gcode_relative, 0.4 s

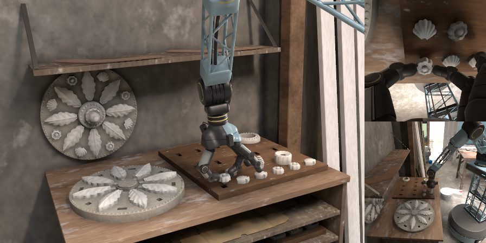R 644 -69 55, -5 -10 -99, -43 -90 11, 30, tips 0 -29 158, 30 108 169, 0 24 160, -30 108 169. Base. Camera 36 867 541, 61 -75 -27, -78 -62 -5

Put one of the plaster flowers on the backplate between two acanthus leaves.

G91 G1 X-0.5 Y0.1 Z1.6 A0.0 B0.0 C0.0 S15.3
M100 (thumb) 0.0 1.1 -0.9
M100 (index) 0.0 -7.2 3.5
M100 (middle) 0.0 -2.0 -1.0
M100 (ring) 0.0 -7.2 4.5
